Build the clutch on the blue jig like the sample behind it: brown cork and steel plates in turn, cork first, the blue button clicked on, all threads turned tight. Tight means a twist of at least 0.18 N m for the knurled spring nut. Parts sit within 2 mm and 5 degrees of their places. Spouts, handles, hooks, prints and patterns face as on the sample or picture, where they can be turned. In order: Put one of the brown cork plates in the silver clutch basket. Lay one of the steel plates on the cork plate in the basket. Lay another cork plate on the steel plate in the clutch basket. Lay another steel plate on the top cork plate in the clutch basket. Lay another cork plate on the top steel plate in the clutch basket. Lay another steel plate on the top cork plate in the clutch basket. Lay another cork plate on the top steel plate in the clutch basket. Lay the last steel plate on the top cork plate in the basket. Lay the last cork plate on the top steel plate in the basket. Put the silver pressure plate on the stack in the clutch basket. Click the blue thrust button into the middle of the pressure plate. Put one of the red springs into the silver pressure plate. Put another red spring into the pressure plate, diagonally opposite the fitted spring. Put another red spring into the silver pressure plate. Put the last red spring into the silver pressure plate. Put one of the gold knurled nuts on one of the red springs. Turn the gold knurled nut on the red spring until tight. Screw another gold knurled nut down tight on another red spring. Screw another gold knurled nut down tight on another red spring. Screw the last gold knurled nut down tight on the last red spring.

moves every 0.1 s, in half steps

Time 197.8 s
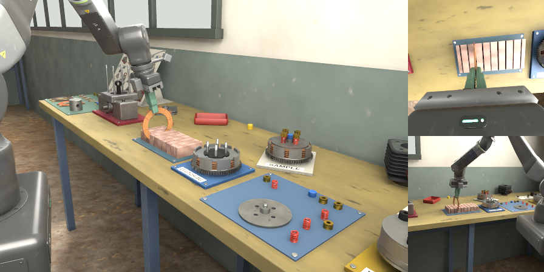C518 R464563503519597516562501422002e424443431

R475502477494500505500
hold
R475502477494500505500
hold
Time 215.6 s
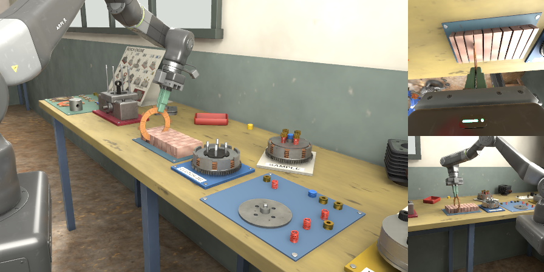C518 R467563505471593477562500422002e441465445

hold
hold
hold
hold
R476490479493500508500
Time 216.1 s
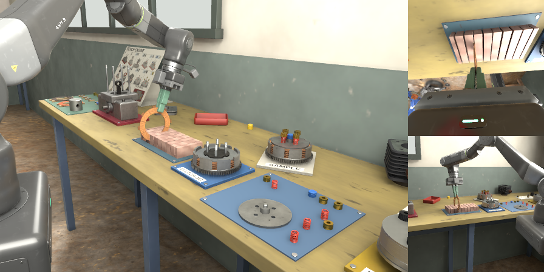C518 R467563505471593478562500422002e441465445

hold
hold
hold
R476490479492500506500
hold
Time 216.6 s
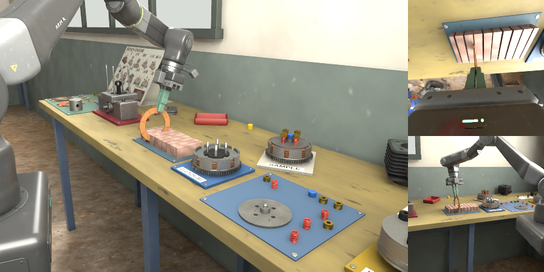C518 R467563505472593478562500421002e441464445

R476490479495498507500
hold
hold
R476490479
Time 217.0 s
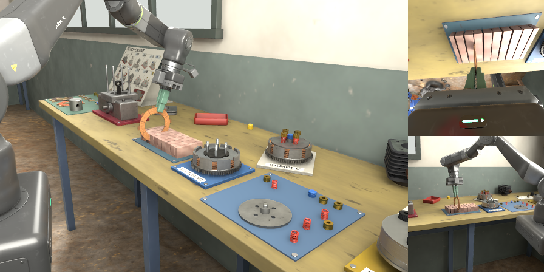C518 R467563505472594479562501422002e440464445

R476490479492500506500
hold
hold
R476490479
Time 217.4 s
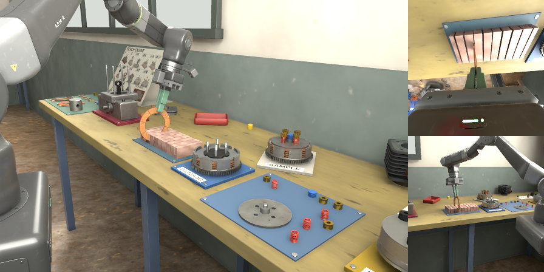C518 R467563505473594479562500421002e440463445

R476490479495500507500
hold
hold
R476490479
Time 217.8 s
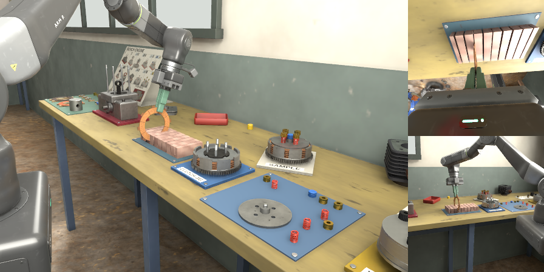C518 R467563505473594480562501421002e440463444

R476490479492498506500
hold
hold
R476490479495500507500
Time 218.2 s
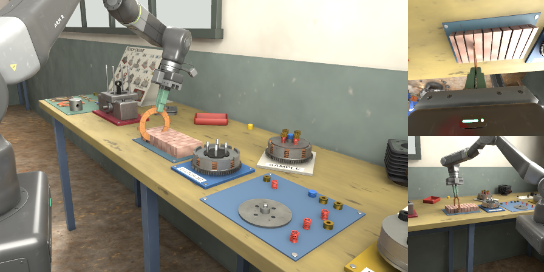C518 R467563505474594479562500422002e440463444

hold
hold
R476490479
hold
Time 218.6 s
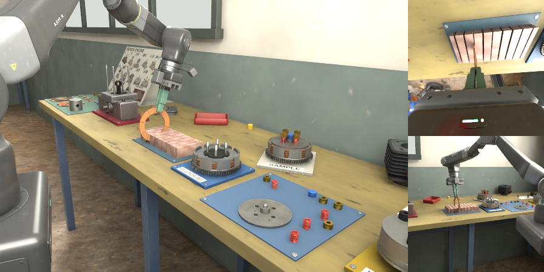C518 R467563504474594480562501421002e440462444

R476490479494500505500
hold
hold
R476490479
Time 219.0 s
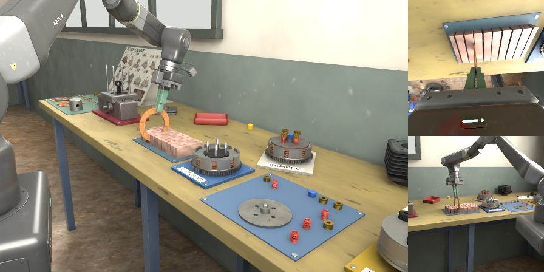C518 R467563504474595481562501421002e439462444

hold
R476490479
hold
R476490479494498505500
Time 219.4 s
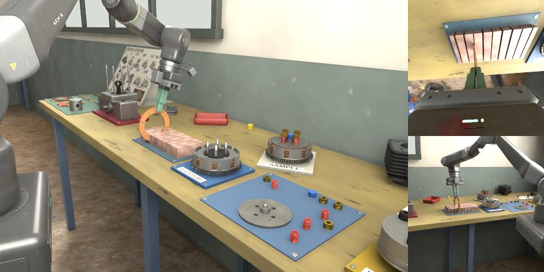C518 R467563504475595481562501421002e439461444

hold
R476490479
hold
R476490479
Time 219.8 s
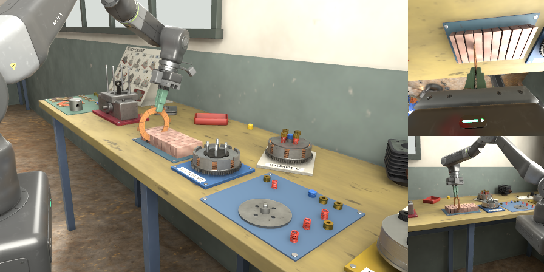C518 R466563504476595481562500422002e439461443

hold
hold
R476490479
R476490479495500507500
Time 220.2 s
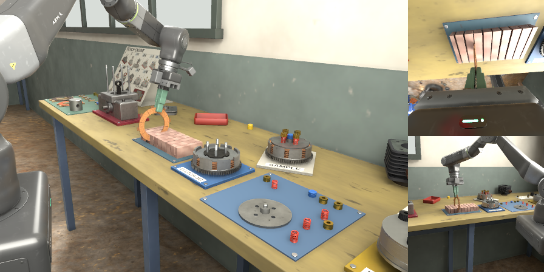C518 R466563504476595481562500422002e439461443

hold
hold
R476490479
hold
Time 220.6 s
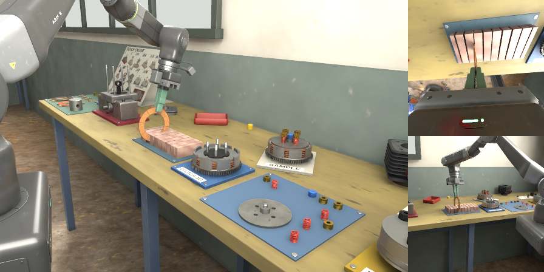C518 R466563504476595482562501421002e438460443

hold
hold
R476490479492500506500
hold
hold
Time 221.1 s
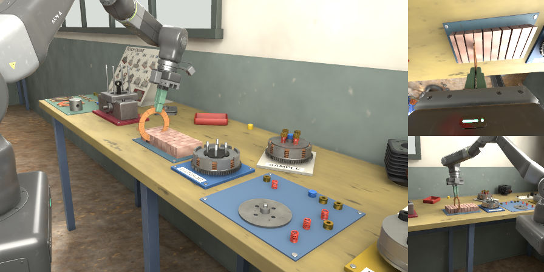C518 R466563504477596482562500421002e438460443

R476490479495498507500
hold
hold
R476490479
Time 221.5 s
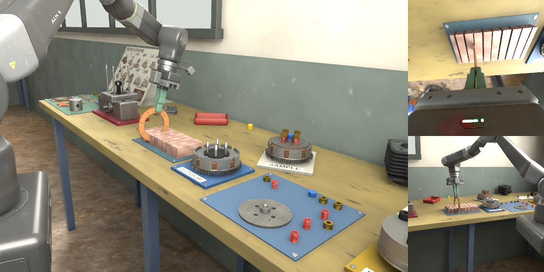C518 R466563504477596483562501422002e438459443

R476490479494500505500
hold
hold
R476490479
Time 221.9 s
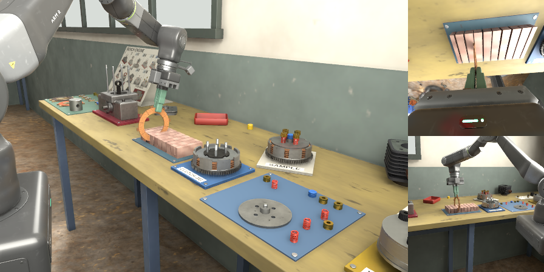C518 R466563504478596483562500421002e438459442

hold
hold
R474490480
hold
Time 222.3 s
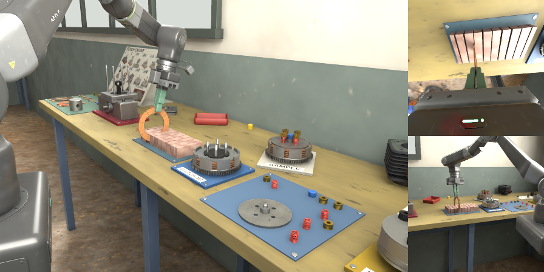C518 R466563504478596483562500421002e438459442

hold
R476490479495500507500
hold
hold
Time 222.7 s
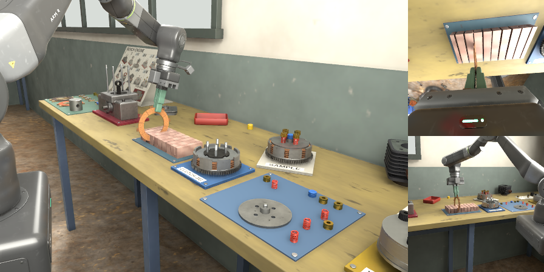C518 R466563504478596484562501421002e437458442

R476492479
hold
hold
hold
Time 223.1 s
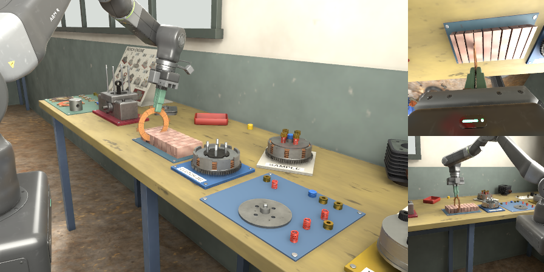C518 R466563504479596484562501421002e437458442

R474492480492500506500
hold
hold
R476492479
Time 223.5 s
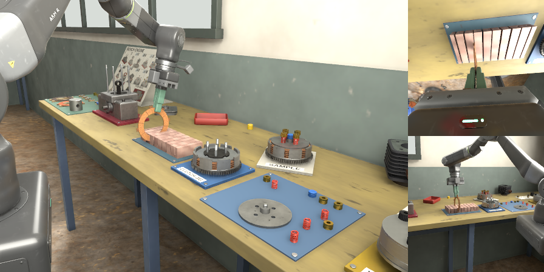C518 R465563503480597484562500421002e437458442

hold
R476492479493500508500
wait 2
R476492479493500508500
hold
R474492480492500506500
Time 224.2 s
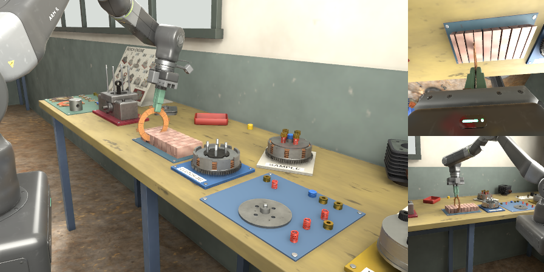C518 R465563503480597485562501421002e437457441

hold
hold
R476492479495500507500
hold
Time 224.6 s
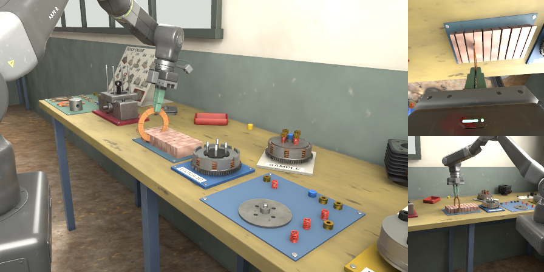C518 R465563503480597485562501421002e436457441

R476492479
hold
hold
R476492479
hold
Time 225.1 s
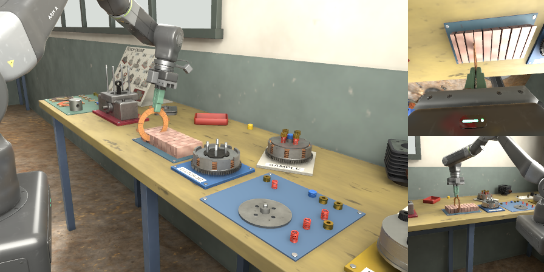C518 R465563503481597486562501421002e436457441

hold
R476492479492500506500
hold
hold
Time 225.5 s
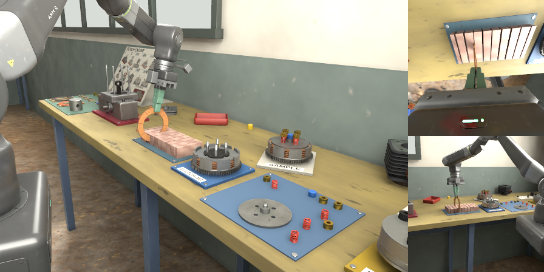C518 R465563503481597486562500421002e436456441

R476492479
R476492479495500507500
hold
hold
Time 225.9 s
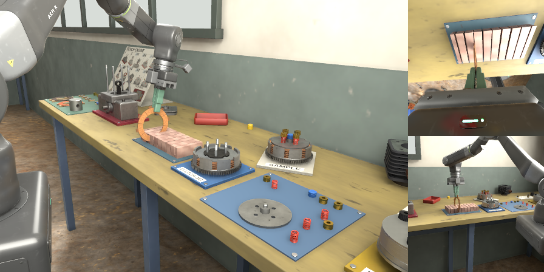C518 R465563503482597487562501421002e436456440

R476492479
hold
hold
R476492479492500506500
hold
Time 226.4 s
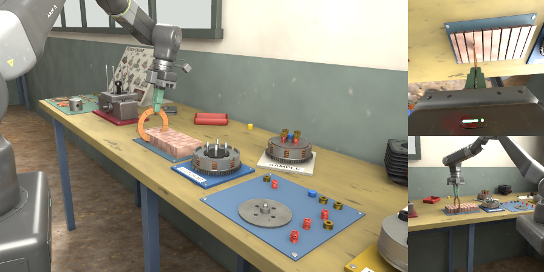C518 R465563503482598487562500421002e436456440

hold
R476492479
R476492479495500507500
hold
hold
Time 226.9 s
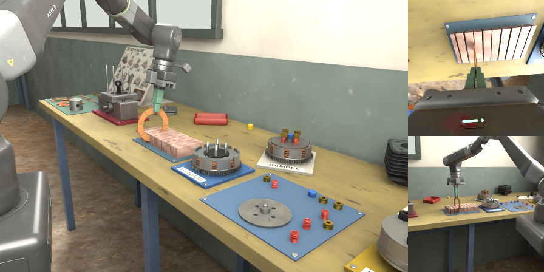C518 R465563503483598487562501421002e435455440

R476492479
hold
R476492479492500506500
hold
hold
